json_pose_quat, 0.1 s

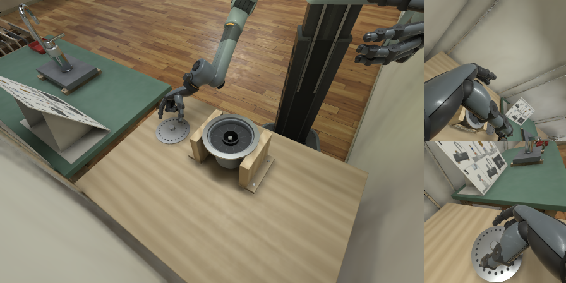R 355 -574 831, 72 -8 -69, -27 -95 -17, 50, tips 17 1 124, 28 91 125, 6 44 75, -13 40 67. L 428 -60 1241, -18 -98 -8, -95 16 26, 96, tips 17 13 122, 29 -106 124, 6 -107 125, -18 -107 121. Camera 887 -249 1434, -58 -18 -80, -21 98 -7
{"right": {"position": [0.355, -0.574, 0.831], "rotation": [0.024, -0.907, 0.157, -0.390], "gripper": 0.050, "thumb": [0.017, 0.001, 0.124], "index": [0.028, 0.091, 0.125], "middle": [0.006, 0.044, 0.075], "ring": [-0.013, 0.040, 0.067]}, "left": {"position": [0.428, -0.060, 1.241], "rotation": [0.574, 0.540, -0.499, 0.360], "gripper": 0.096, "thumb": [0.017, 0.013, 0.122], "index": [0.029, -0.106, 0.124], "middle": [0.006, -0.107, 0.125], "ring": [-0.018, -0.107, 0.121]}}

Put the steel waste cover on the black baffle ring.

{"right": {"position": [0.358, -0.577, 0.816], "rotation": [0.025, -0.907, 0.157, -0.390], "gripper": 0.046, "thumb": [0.017, 0.005, 0.124], "index": [0.028, 0.087, 0.125], "middle": [0.006, 0.044, 0.074], "ring": [-0.013, 0.040, 0.066]}}
